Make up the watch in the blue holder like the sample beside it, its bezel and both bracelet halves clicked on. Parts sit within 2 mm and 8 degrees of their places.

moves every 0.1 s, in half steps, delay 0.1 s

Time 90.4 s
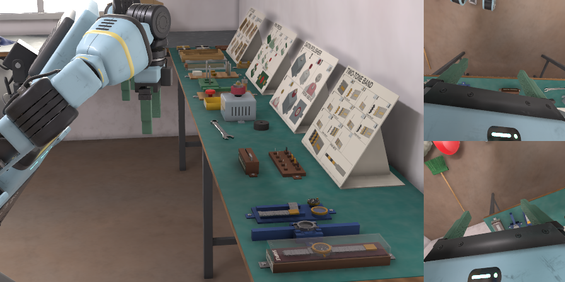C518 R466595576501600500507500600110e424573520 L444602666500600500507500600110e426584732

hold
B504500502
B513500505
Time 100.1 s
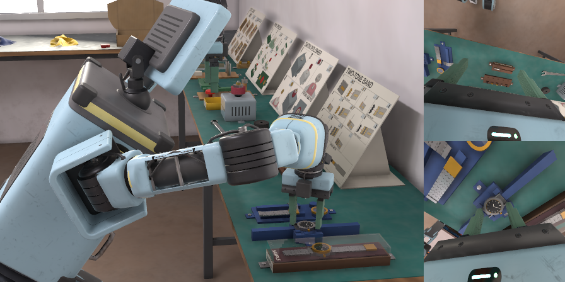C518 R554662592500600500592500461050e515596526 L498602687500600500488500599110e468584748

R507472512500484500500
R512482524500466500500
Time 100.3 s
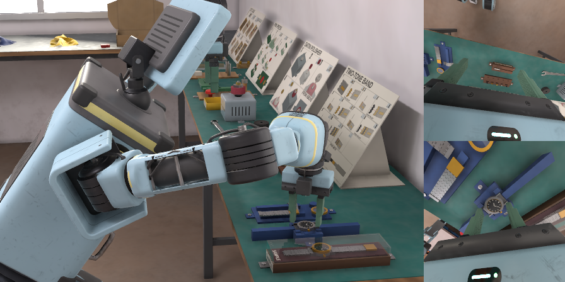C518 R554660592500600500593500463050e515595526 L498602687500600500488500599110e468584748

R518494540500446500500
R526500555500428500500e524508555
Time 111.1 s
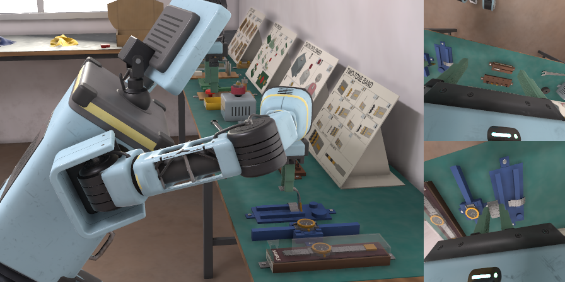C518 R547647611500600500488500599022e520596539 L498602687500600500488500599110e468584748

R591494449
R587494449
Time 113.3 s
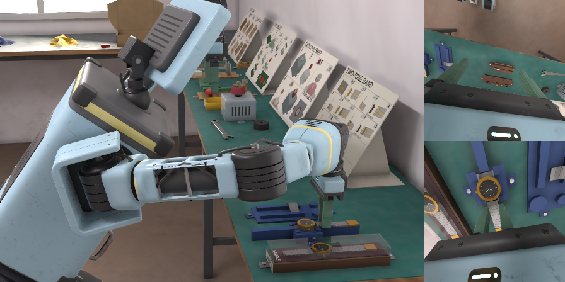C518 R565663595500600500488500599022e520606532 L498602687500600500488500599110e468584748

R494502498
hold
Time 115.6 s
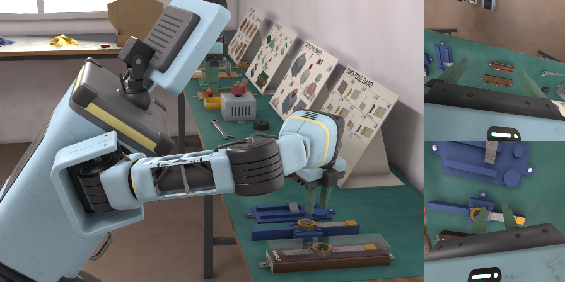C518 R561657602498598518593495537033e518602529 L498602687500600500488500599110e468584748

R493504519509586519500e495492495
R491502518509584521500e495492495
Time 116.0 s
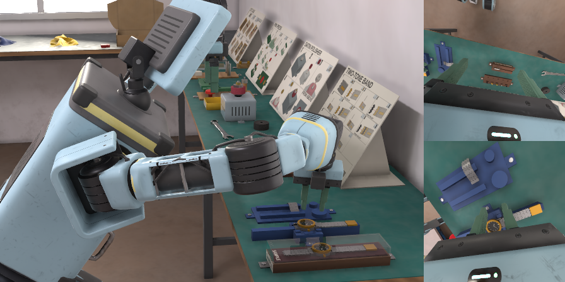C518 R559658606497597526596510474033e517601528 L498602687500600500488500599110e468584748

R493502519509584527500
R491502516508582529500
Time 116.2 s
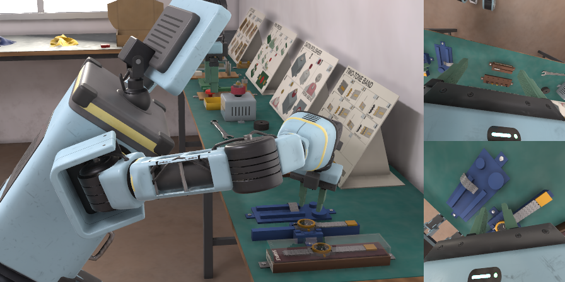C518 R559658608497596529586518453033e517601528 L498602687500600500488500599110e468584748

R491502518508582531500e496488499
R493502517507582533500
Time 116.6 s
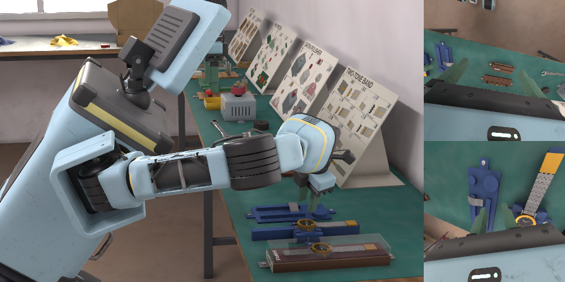C518 R557658612496592538538537415033e516599527 L498602687500600500488500599110e468584748

R491502516506578539500
R491502516506578539500e496486501
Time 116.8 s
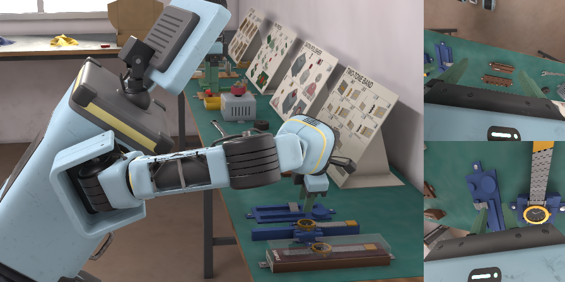C518 R556658614495591542506542409033e516599527 L498602687500600500488500599110e468584748

R493502519507578541500e496486501
R493500519507576543500e496488501
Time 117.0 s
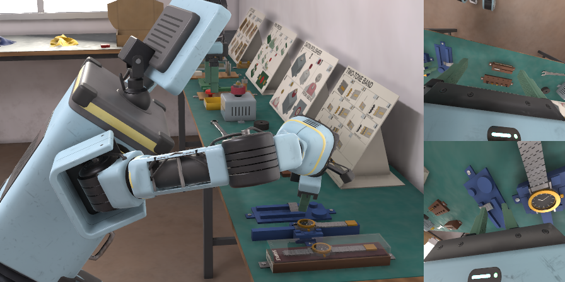C518 R555659615494589545473542413033e516597527 L498602687500600500488500599110e468584748

R491502518506576545500e497488503
R491502516506574547500e498492501
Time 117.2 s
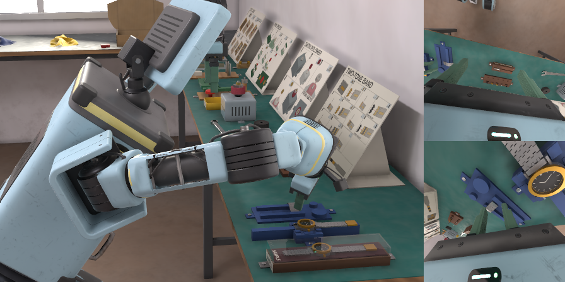C518 R554659617494587550444538426033e515596527 L498602687500600500488500599110e468584748

R493500517506570545500e501504498
R494502515504566545500e501508496
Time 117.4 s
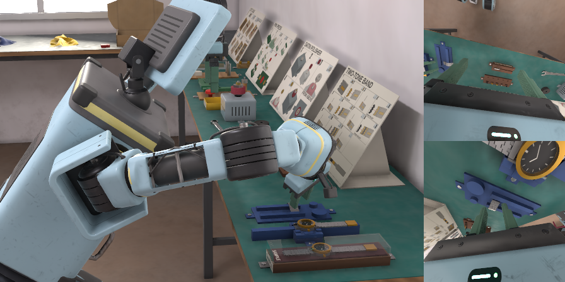C518 R553659619493584553420528446033e515595528 L498602687500600500488500599110e468584748

R494502513504554538500e499496502
R495502509505538528500e499496502
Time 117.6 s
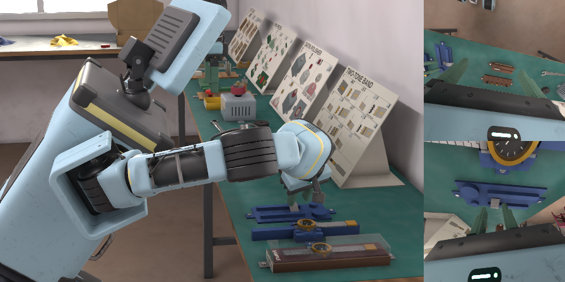C518 R553659621493582557406514469033e515596527 L498602687500600500488500599110e468584748

R496500507503524518500e501508496
hold
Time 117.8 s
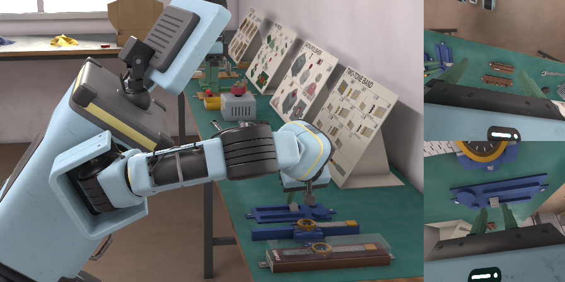C518 R552659622493580559401502486033e515596527 L498602687500600500488500599110e468584748

R500500500499502502500
hold
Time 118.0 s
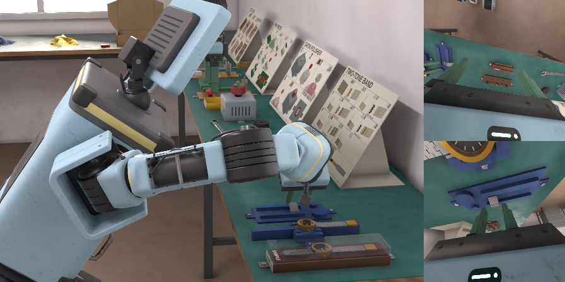C518 R552659623493580560401500489033e515596527 L498602687500600500488500599110e468584748

hold
R499516512
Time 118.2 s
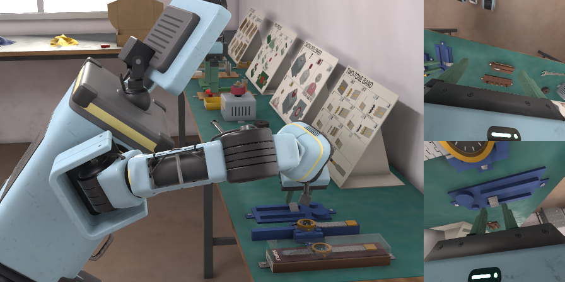C518 R552659623493580560401500488033e515596527 L498602687500600500488500599110e468584748

R497532526
R496536528
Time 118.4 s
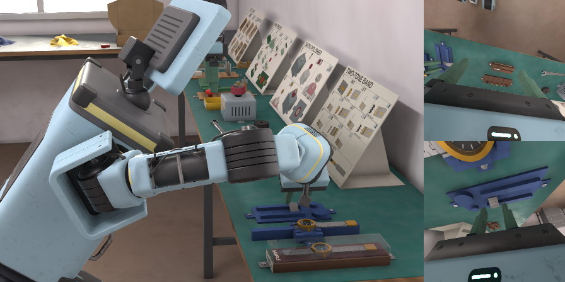C518 R551663625493580559401500488033e517597529 L498602686500600500488500599110e468584747

R498528522
R499516510
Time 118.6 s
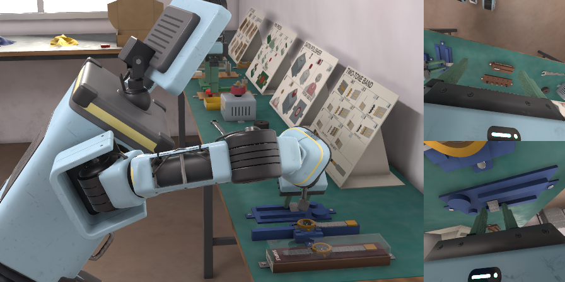C518 R551665627493580559401500488033e517598531 L498602687500600500488500599110e468584747

hold
R500500500
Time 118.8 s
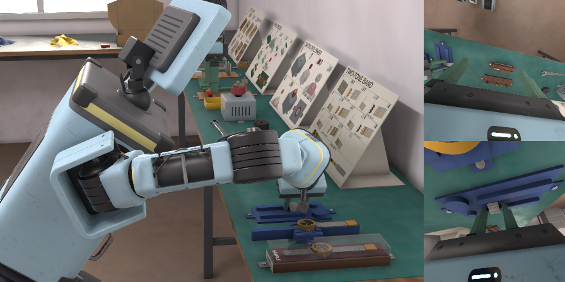C518 R551667628493580560401500488033e518599532 L498602687500600500488500599110e468584748

hold
R500500500500500500468
hold
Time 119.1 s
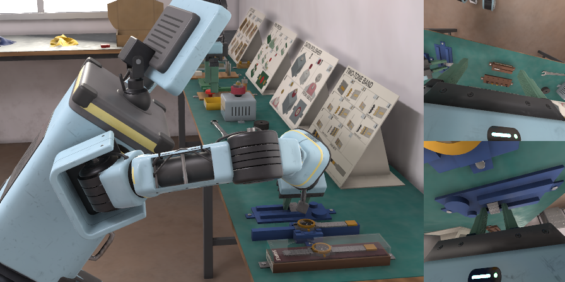C518 R551667628493580560401500488033e518599532 L498602687500600500488500599110e468584747

hold
hold
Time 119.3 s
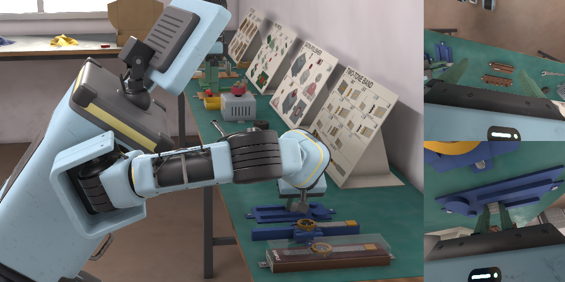C518 R551667628493580560401500488022e518599532 L498602687500600500488500599110e468584748

R500498500496500499500
R499486496480500498500
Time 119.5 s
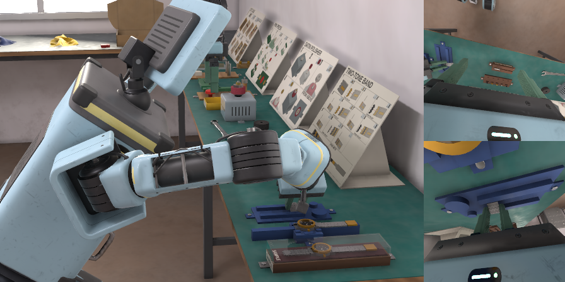C518 R551667628493580559401500488022e518598532 L498602687500600500488500599110e468584748

R500468492459500497500e499450549
R502448486438498493500e496436576
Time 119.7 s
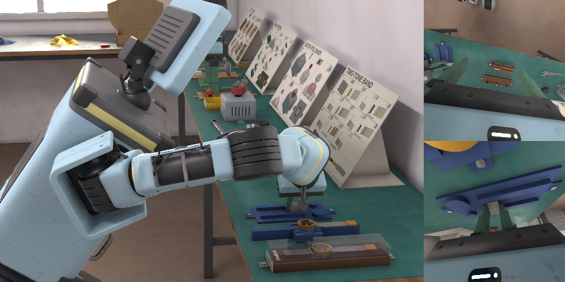C518 R551666628493584555401500488022e518595534 L498602686500600500488500599110e468584748

R503438480426496490500e496440596
R499444475434486490500e496460580
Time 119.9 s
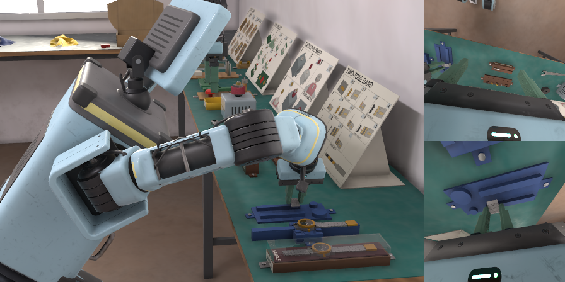C518 R551660626495593536401499488022e518589542 L498602687500600500488500599110e468584748

R491462466454470493500e501490540
R482482453477444500500
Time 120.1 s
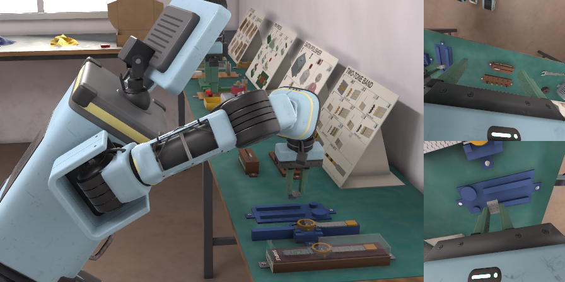C518 R551654624498599511401500484022e517584551 L498602687500600500488500599110e468584748

R475498441494422507500
R470502436503410511500
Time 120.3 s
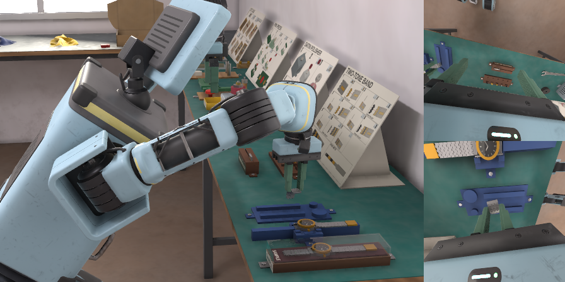C518 R549652619498600500406498465022e517585550 L498602687500600500488500599110e468584748

R468504435505408512500
R468504435507408510500
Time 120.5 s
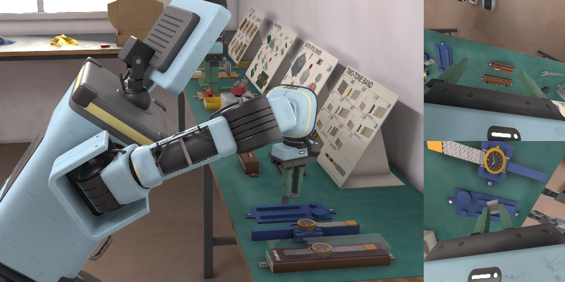C518 R546652612494600500423495437022e517587543 L498602687500600500488500599110e468584748

R470504436509410511500
R472504438509414511500e487524442
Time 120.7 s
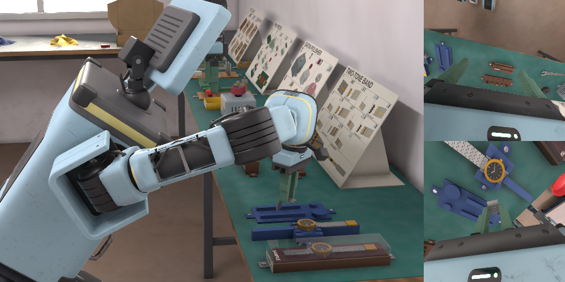C518 R543652605490600499449494414022e516591535 L498602687500600500488500599110e468584748

R476504444509422511500e487522451
R488516459508440508500e493522467
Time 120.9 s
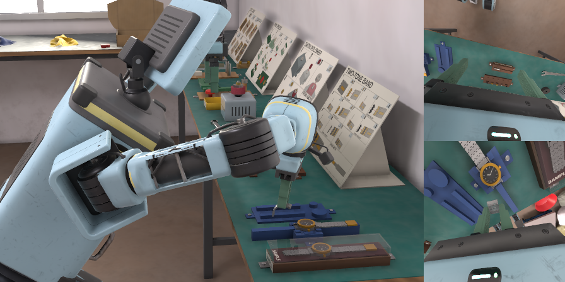C518 R540653598486599499479496402022e515593529 L498602686500600500488500599110e468584748

R505530474505460505500
R517534490501480502500
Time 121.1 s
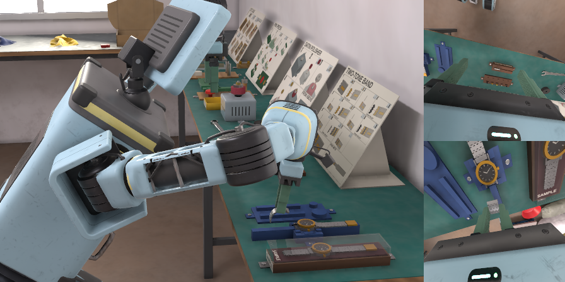C518 R538654593484599498503499400022e514596525 L498602687500600500488500599110e468584748

R519532499
R512518501
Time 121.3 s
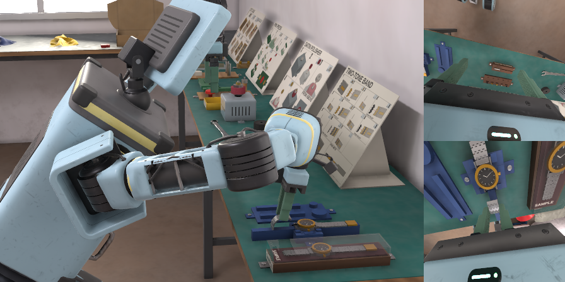C518 R540658592482598497512500401022e515598525 L498602687500600500488500599110e468584748

R504506501
hold
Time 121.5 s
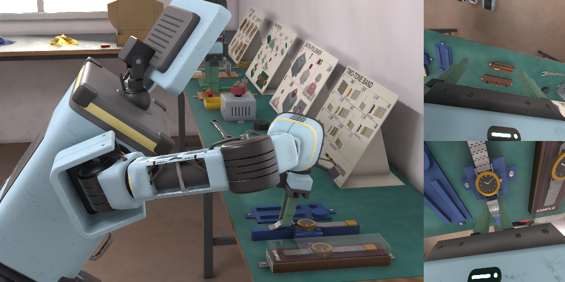C518 R542660592482598497512499401022e515600525 L498602687500600500488500599110e468584748

hold
R502502499
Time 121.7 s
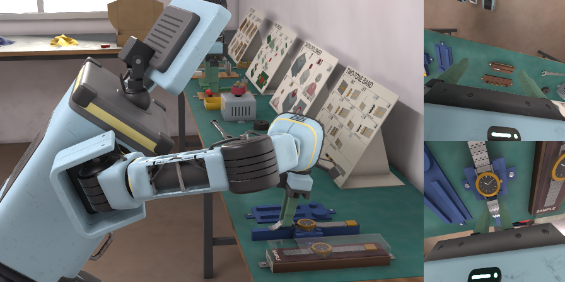C518 R542660592483598497512499401022e515600525 L498602687500600500488500599110e468584748

R504506499502498501500
R506510500
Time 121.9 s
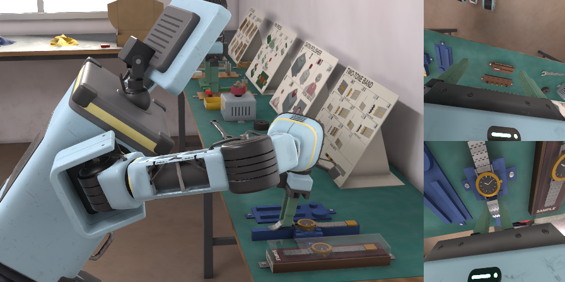C518 R542661592483598497512499401022e515600525 L498602687500600500488500599110e468584748

R506510500
R504510499
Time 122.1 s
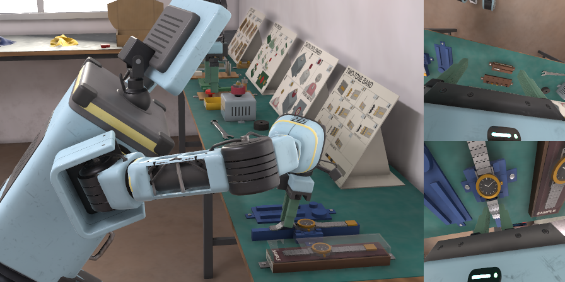C518 R542662592482598498513500401022e516600525 L498602687500600500488500599110e468584748

R502508501
R504504501
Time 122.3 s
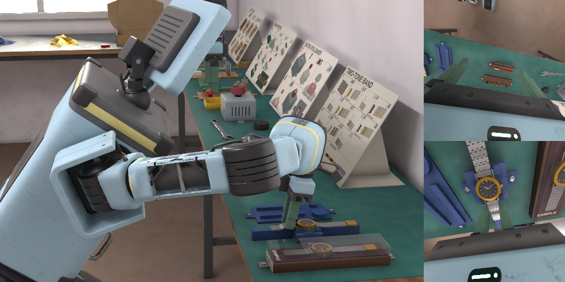C518 R543663592482598498513500401022e516601525 L498602687500600500488500599110e468584748

R506500502
hold
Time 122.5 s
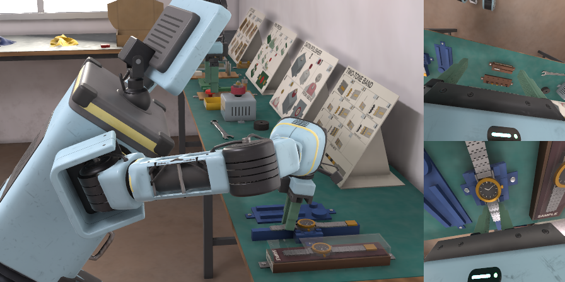C518 R543663592482598498513500401022e516601526 L498602687500600500488500599110e468584748

hold
R500500500
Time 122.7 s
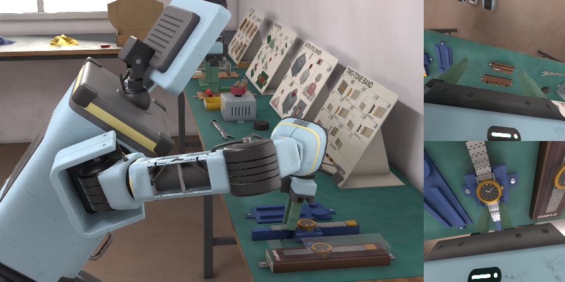C518 R544663592482598498513500401022e516601526 L498602687500600500488500599110e468584748

hold
R500500500500500500523
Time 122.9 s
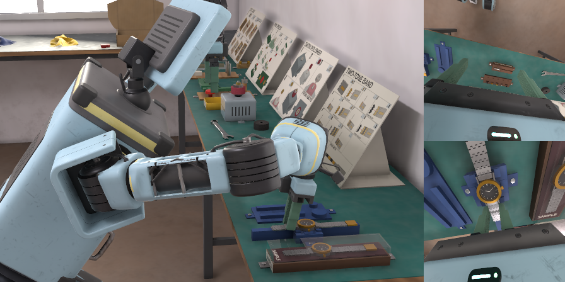C518 R544663592482598498513500401022e516601526 L498602687500600500488500599110e468584748

hold
hold
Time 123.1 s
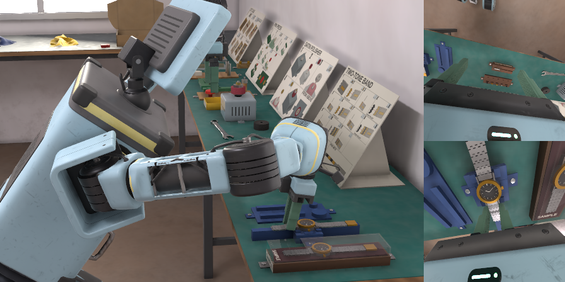C518 R544663592482598498513500401022e516601526 L498602687500600500488500599110e468584748

hold
R500498500
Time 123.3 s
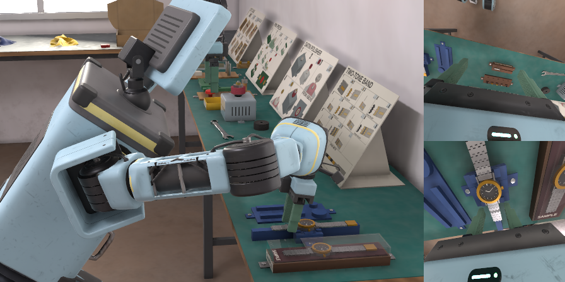C518 R544663592482598498513500401045e516601526 L498602687500600500488500599110e468584748

R500482500500498500500
R502470501501492498500
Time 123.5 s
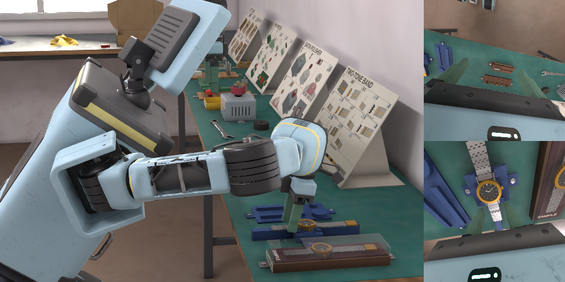C518 R544663592482598498513500401045e516601526 L498602687500600500488500599110e468584748

R506476500503476497500
R510490501507458496500
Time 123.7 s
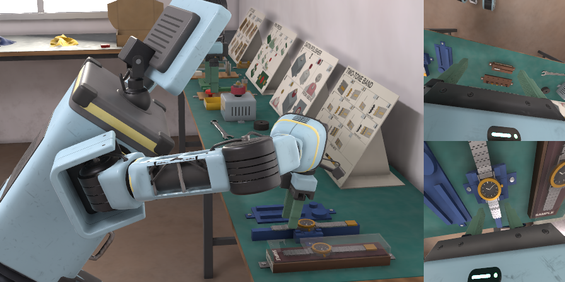C518 R544659592483599498518501402045e516600526 L498602687500600500488500599110e468584748

R514500502510438494500
R518502501512424493500e502510499
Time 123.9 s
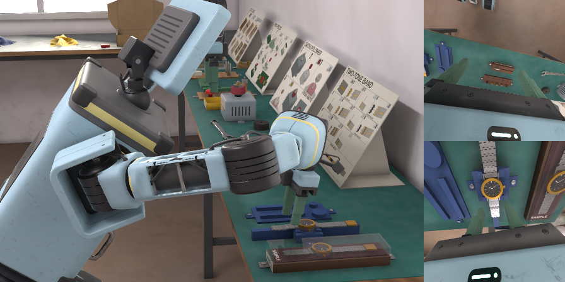C518 R545658592485599498530502405045e516600526 L498602687500600500488500599110e468584748

R520502502512418493500e502506501
R520500503511414491500e502506501
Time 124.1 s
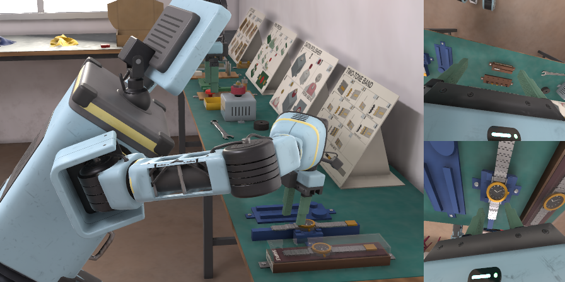C518 R547659592488599498555505417045e516602526 L498602687500600500488500599110e468584748

R520502503509412490500e502510499
R520500502508414492500e501510496
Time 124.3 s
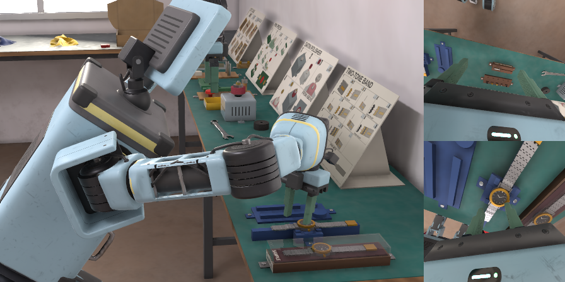C518 R549659593491600499579506439045e516602526 L498602687500600500488500599110e468584748

R520502502507418491500
R518502503505426491500
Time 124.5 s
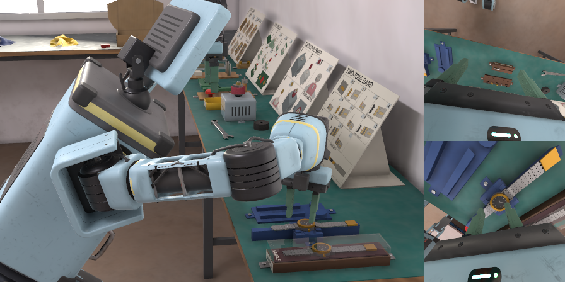C518 R551659593495600499594505467045e517603526 L498602687500600500488500599110e468584748

R512502503502442494500
R508500500501462496500
